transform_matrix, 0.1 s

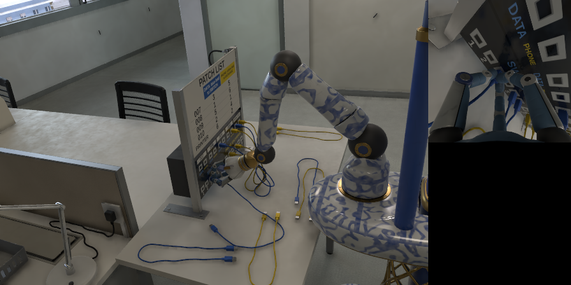R 605 -18 96, 85 -1 -53, 26 -87 43, 4, tips 0 -14 145, 1 1 139, -13 7 145. Base. Camera -5 1121 938, 41 -78 -47, -91 -40 -12
matrix: 0.470 0.255 0.845 0.605 0.497 -0.867 -0.015 -0.018 0.729 0.427 -0.534 0.096; gripper: 0.004; thumb: 0.000 -0.014 0.145; index: 0.001 0.001 0.139; middle: -0.013 0.007 0.145
base: 0.000 0.000 0.000

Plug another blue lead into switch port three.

matrix: 0.467 0.255 0.847 0.611 0.498 -0.867 -0.014 -0.018 0.731 0.428 -0.532 0.096; gripper: 0.005; thumb: -0.001 0.007 0.132; index: -0.007 -0.005 0.132; middle: 0.011 -0.012 0.126
